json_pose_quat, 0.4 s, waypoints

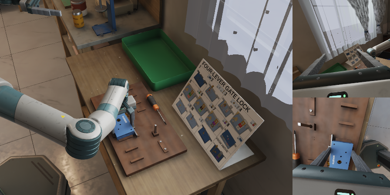R 485 -492 60, 0 1 -100, -92 38 0, 86. L 557 -101 512, 56 -83 -7, -83 -55 -12, 128. Base. Camera -52 -1135 1125, 51 47 -72, 67 -74 0
{"right": {"position": [0.485, -0.492, 0.060], "rotation": [0.003, -0.557, 0.831, 0.003], "gripper": 0.086}, "left": {"position": [0.557, -0.101, 0.512], "rotation": [0.283, 0.626, -0.382, 0.619], "gripper": 0.128}, "base": [0.000, 0.000, 0.000]}

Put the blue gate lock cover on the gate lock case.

{"right": {"position": [0.485, -0.493, 0.055], "rotation": [0.003, -0.555, 0.832, 0.004], "gripper": 0.076}, "left": {"rotation": [0.283, 0.626, -0.382, 0.618]}}
